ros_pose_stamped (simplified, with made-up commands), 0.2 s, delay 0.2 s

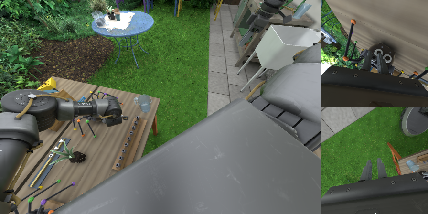R 395 -704 426, 12 7 -99, -54 84 0, 16. L 597 79 87, 74 16 -66, -50 78 -38, 17. Base. Camera 110 -36 717, 46 -28 -84, -51 -86 0
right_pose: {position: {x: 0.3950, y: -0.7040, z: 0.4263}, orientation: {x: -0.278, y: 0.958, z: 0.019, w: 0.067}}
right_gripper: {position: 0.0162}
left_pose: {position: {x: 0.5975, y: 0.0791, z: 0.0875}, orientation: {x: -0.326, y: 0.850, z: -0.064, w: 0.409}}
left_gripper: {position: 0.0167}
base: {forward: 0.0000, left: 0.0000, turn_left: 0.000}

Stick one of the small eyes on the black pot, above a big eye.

right_pose: {position: {x: 0.3949, y: -0.7041, z: 0.4262}, orientation: {x: -0.278, y: 0.958, z: 0.019, w: 0.067}}
left_pose: {position: {x: 0.6179, y: 0.0900, z: 0.0842}, orientation: {x: -0.332, y: 0.849, z: -0.064, w: 0.407}}
left_gripper: {position: 0.0092}
base: {forward: -0.0003, left: 0.0000, turn_left: 0.000}
